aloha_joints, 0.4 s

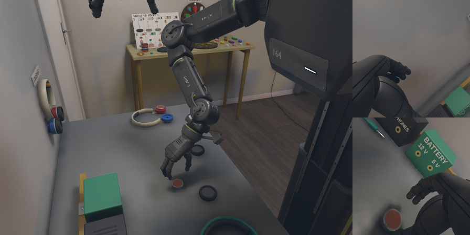R joints 62 38 -122 118 1 -64 101, 361 -94 59, -1 0 -100, 96 28 -1, 50, tips 12 8 105, 20 70 105, 6 70 105, -8 34 55, -18 33 50. L joints 142 13 -114 102 101 -68 85, 474 -29 528, 0 0 -100, -100 0 0, 81, tips 13 10 103, 18 -89 104, 3 -90 105, -11 -90 102, -24 -88 86. Torso joints 863. Base. Camera 495 452 587, -20 -84 -51, -97 23 0
[2.482, 0.221, -1.983, 1.788, 1.764, -1.181, 1.475, 1.00, 0.013, 0.010, 0.103, 0.018, -0.089, 0.104, 0.003, -0.090, 0.105, -0.011, -0.090, 0.102, -0.024, -0.088, 0.086, 1.083, 0.669, -2.130, 2.062, 0.013, -1.122, 1.769, 0.62, 0.012, 0.008, 0.105, 0.020, 0.070, 0.105, 0.006, 0.070, 0.105, -0.008, 0.034, 0.055, -0.018, 0.033, 0.050, 0.863, 0.000, 0.000, 0.000]

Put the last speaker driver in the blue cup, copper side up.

[2.482, 0.221, -1.983, 1.788, 1.764, -1.181, 1.475, 1.00, 0.013, 0.010, 0.103, 0.018, -0.089, 0.104, 0.003, -0.090, 0.105, -0.011, -0.090, 0.102, -0.024, -0.088, 0.086, 1.024, 0.640, -2.124, 1.960, -0.030, -1.070, 1.789, 0.54, 0.012, 0.014, 0.104, 0.020, 0.066, 0.105, 0.006, 0.066, 0.105, -0.009, 0.034, 0.055, -0.018, 0.033, 0.050, 0.863, 0.000, 0.000, 0.000]
